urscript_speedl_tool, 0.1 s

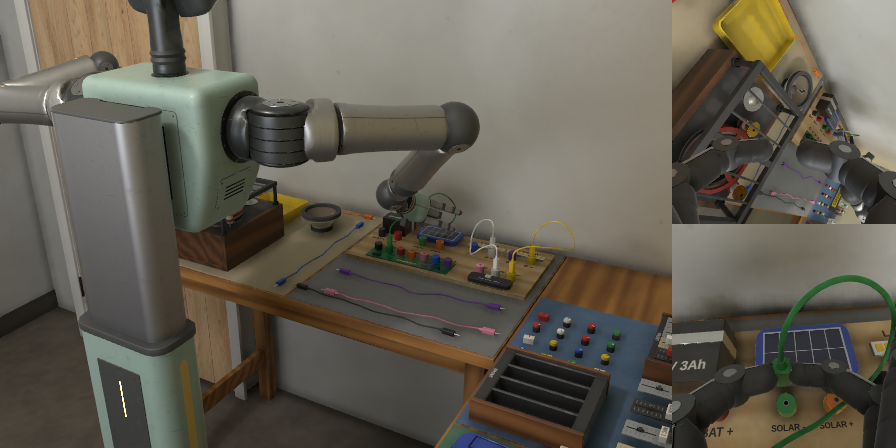R 222 758 1770, 45 54 71, 85 0 -53, 6, tips 0 -13 128, 23 86 142, 0 10 130, -23 77 145. L -384 562 1883, 68 69 25, 69 -71 12, 15, tips 0 18 129, 23 -102 129, 0 -15 130, -23 -103 129. Base. Camera 849, -1 40 92, 100 3 0

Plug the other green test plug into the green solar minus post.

speedl(in_tool([0.000, 0.000, 0.000, 0.00, 0.00, 0.00]), a=5) # right
rq_move(255) # right
set_thumb([0.000, -0.030, 0.020]) # right
set_index([0.000, 0.000, 0.000]) # right
set_middle([0.000, 0.050, 0.040]) # right
set_ring([0.000, -0.021, 0.011]) # right
speedl(in_tool([0.000, 0.000, 0.000, 0.00, 0.00, 0.00]), a=5) # left
rq_move(225) # left
set_thumb([0.000, 0.000, 0.000]) # left
set_index([0.000, 0.000, 0.000]) # left
set_middle([0.000, 0.000, 0.000]) # left
set_ring([0.000, 0.000, 0.000]) # left
set_base([0.000, 0.000, 0.00])
